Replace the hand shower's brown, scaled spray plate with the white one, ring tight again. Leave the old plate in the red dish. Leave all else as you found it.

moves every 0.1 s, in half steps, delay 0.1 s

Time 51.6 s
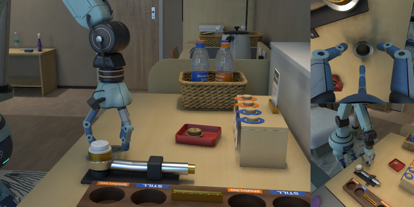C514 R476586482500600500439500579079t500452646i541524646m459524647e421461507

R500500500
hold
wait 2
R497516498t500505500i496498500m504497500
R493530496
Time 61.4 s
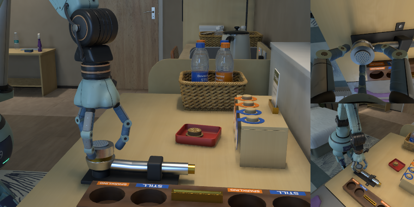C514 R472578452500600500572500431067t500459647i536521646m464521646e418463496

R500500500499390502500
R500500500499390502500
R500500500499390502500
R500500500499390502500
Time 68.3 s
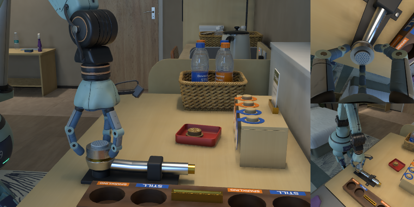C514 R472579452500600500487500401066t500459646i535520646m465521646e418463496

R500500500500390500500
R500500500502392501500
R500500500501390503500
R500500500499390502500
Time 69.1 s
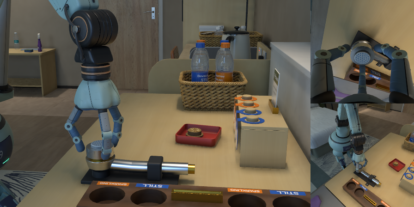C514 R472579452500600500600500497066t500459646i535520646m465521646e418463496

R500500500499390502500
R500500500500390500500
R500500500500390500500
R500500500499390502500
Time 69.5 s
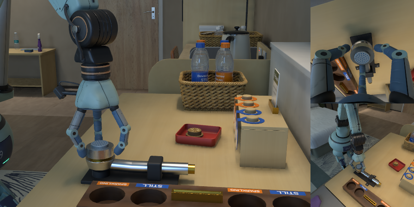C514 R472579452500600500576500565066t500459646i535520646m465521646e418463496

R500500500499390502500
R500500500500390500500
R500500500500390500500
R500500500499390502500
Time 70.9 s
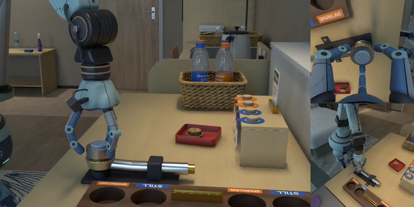C514 R472579452500600500437500578062t500461646i534520646m466520646e418463496

R500500500500504500500t500504500i496498500m504498500
R500500500500510500500t500504500m504498500
R500500500500522500500t500504500i497498500m499500500
R500502500500556500500t500506499i491495498m509494498
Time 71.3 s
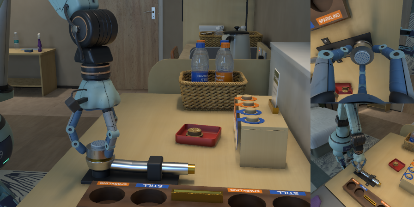C514 R472578452500600500441500580056t500464646i531518646m469519647e418463496

R500502500500590500500t500522492i472484487m528483487
R500500500501606498500t500536483i458476472m543474471
R500500500501610498500t500539479i455474466m546473465
R500500500500608500500i455475467
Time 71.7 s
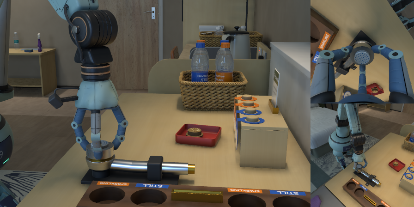C514 R472579452500600500496500600051t500466646i529516646m471518646e418463496

R500500500500608500500m545472465
R500500500500610500500
R500500500501610498500t500537480m544471466
R500498500501610498500
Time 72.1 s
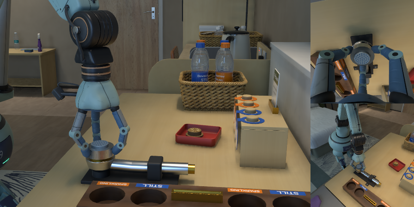C514 R472579452500600500578500563051t500467645i529516646m471519646e419463496

R500500500500608500500
R500500500500608500500
R500498500500610500500
R500498500500610500500
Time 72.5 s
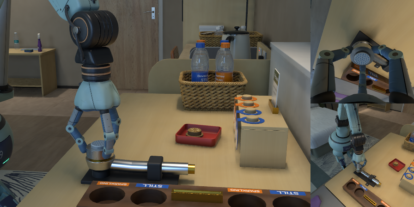C514 R472579452500600500599500485051t500467645i529517646m471518646e419463496

R500500500498610499500
R498500499498610499500
R498498499501608498500
R498500499501610498500
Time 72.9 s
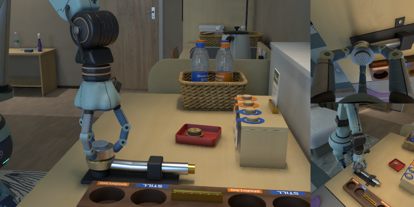C514 R472579452500600500556500417051t500467645i529517646m471518646e419463496

R498500499500610500500i455476466
R498498499500608500500
R498498499500608500500
R498500499498608499500
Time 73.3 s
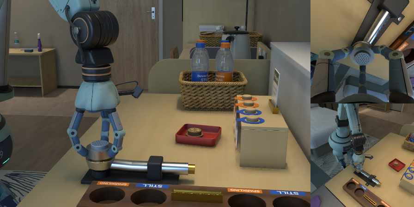C514 R472579452500600501476501403051t500467645i529517646m471518646e419463495

R498500499498608499500
R498498499500610500500
R497498501501608498500
R497500501498610499500i455476467m544470465
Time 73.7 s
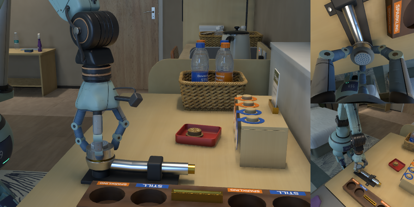C514 R472579452500600500418500443051t500467645i528517645m471518646e419464495

R497500501500610500500
R497498501500610500500
R497498501500600500500
R499498502500562500500
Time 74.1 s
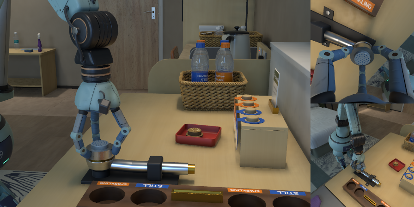C514 R472579452500600500405500532051t500467645i528517645m470517646e419463495

R499498502500522500500
hold
hold
Rt500529487i464480479m537476478
R499498502500496500500t500511497i486492496m514491496
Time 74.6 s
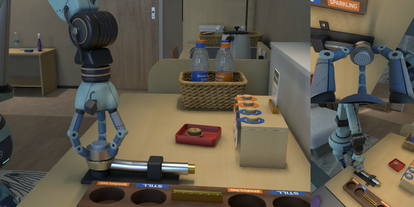C514 R472579452500600500413500549051t500467645i528517645m470517646e419463495

R499498502500494500500t500499500i501500500m499500500
R499500502498486499500t500497500i502502500m498502500
R502500501498446499500t500496500i504503500m496503500
R502500501499404502500t500495500i506503500m496503500
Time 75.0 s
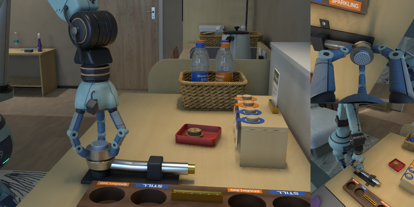C514 R472579452500600500410500544056t500464646i530518646m468518647e419463496

R500500500499386502500t500496500i506502500
R500500500500384500500
R500500500500384500500i501500500
R498500499499384502500t500500501
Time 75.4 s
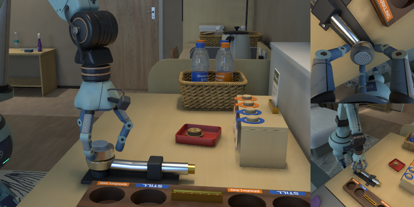C514 R472579452500600500406500467066t500459646i535521646m464521646e419463496

R500500500499384502500
R500500500502384501500
R500500500502384501500
R500500500500384500500
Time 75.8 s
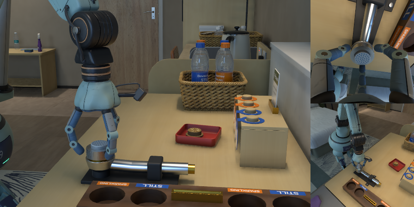C514 R472579452500600500466500406066t500459647i535521646m464521646e419463496

R500500500500384500500
R500500500499382502500
R500500500499384502500
R500500500500384500500
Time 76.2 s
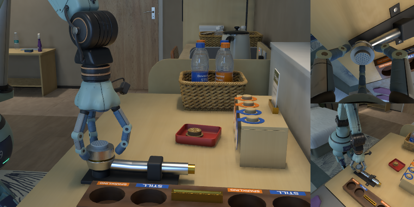C514 R472579452500600500551500414066t500459647i535521646m464521646e419463496

R500500500500382500500
R500500500499392502500
R500500500499432502500
hold
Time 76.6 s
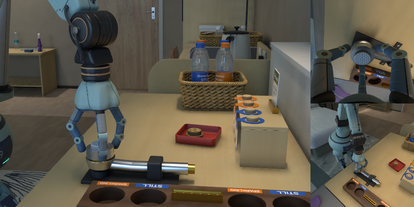C514 R472579452500600500599500483066t500459647i535521646m464521646e419463496

hold
hold
Rt500505500i496498501m504498500
hold
R500500500500502500500t500505500i496498500m504498500
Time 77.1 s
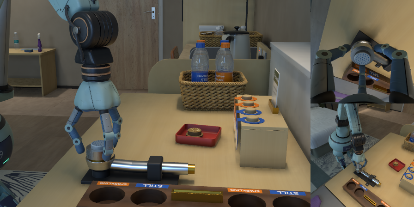C514 R472579452500600499600500493065t500460647i535520646m465521646e419463496

R500500500500504500500t500506500i496497500m504497500
R500500500500510500500t500506500i495497500m504497500
R500500500500520500500t500501500i500499500m501499500
R500500500501550498500t500516494i481489492m519489493
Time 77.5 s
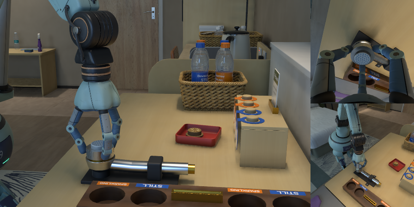C514 R472579452500600499600500491056t500465647i532518647m468518647e419463496

R500502500501578498500t500531486i463479479m536479480
R500500500500588500500t500541477i453473464m546473465
R500500500500592500500i453474465
R501500498501592498500t500539478
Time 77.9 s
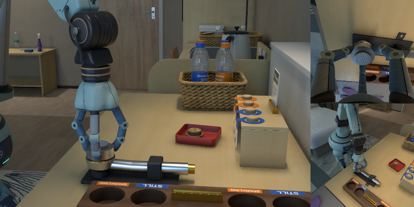C514 R472579452500600500586500449052t500467646i530517646m471518646e419463496

R501498498501592498500m544473467
R501498498500592500500
R501498498500588500500
R501498498498568499500
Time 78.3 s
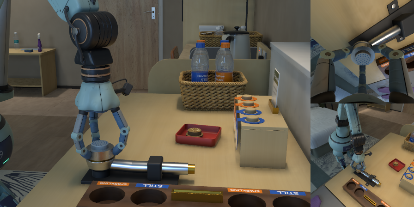C514 R472580452500600501525501403051t500468646i530516646m471517646e419464495

R501498498498550499500
R499498497500542500500
R499498497500540500500i452476466m543472467
R499498497500538500500
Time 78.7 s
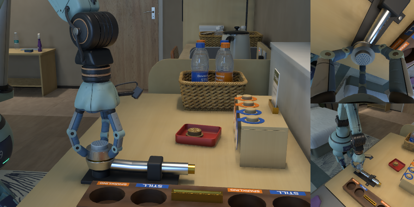C514 R472580452500600500481500402051t500468646i531516646m471518646e419464495

R499498497500538500500
R499498497498540499500
R499498497498540499500i452477465
R499498497501540498500
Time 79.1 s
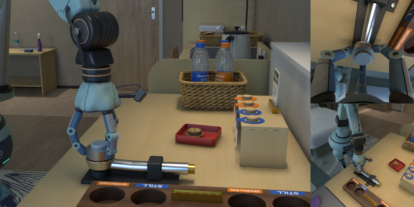C514 R472580452500600500454500411051t500468646i531515646m472518646e419463496

R500498496501538498500i450480466m541470468
R500498496500530500500
R500498496500522500500i448484465m538466468
R500500500500494500500
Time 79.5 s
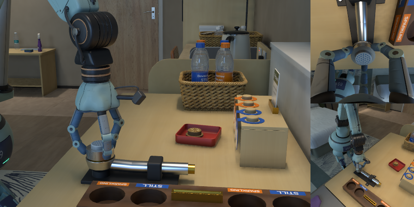C514 R472580452500600501435501424051t500468646i533512646m475522645e419464495

Ri447486466m537463468
R498500499
Ri447484465m539464467
hold
Rt500524490i462486481m529478483
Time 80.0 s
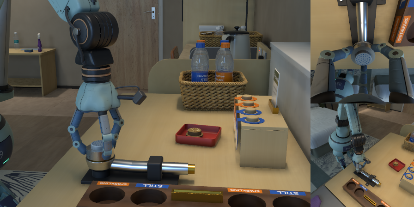C514 R472580452500600501436500423051t500468646i532513646m473521646e419464495

Rt500504499i493498499m505495499
Rt500498500i501501500m499501500
Rt500497500i503502500m497501500
Rt500493500i505505500m493503500
Rt500480500i514513500m481507500
Ri512512500m484505500
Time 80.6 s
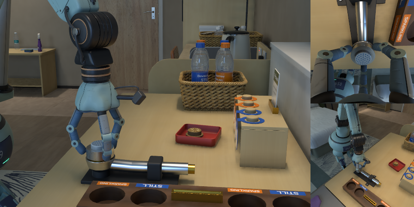C514 R472580452500600501436501424062t500462646i537516646m469523646e419463495

Rt500488500i507508500m489503500
Rt500497500m496500500
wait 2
R500498500
R500488500
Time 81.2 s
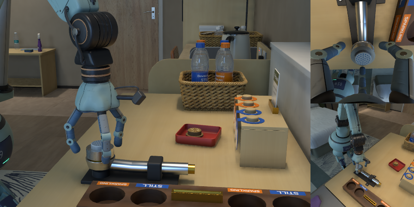C514 R472580452500600501435501424090t500447646i546526646m455527646e419464495

R500462500
R500430500
R500400500
R499394502
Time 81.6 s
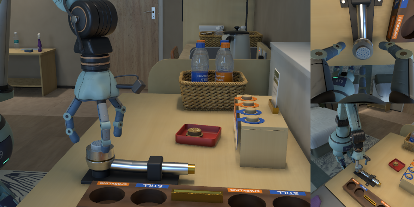C514 R472571452500600501435501424090t500447646i546526646m455527646e416460498

R500416500
R500444500
R500476500
R500494500
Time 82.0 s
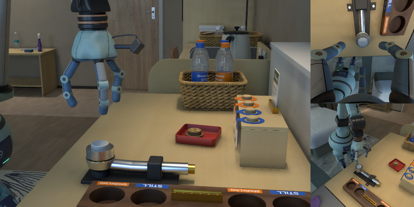C514 R472554452500600501435501424090t500447646i546526646m455527646e410455502

hold
hold
hold
hold
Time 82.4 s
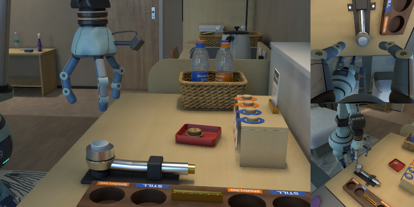C514 R472552452500600501435501424090t500447646i546526646m455527646e410455502

hold
hold
hold
hold
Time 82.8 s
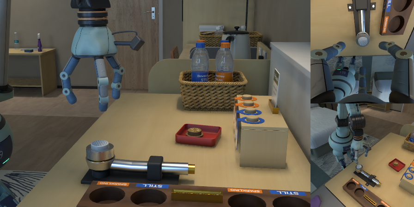C514 R472552452500600501435501424090t500447646i546526646m455527646e410455502

done
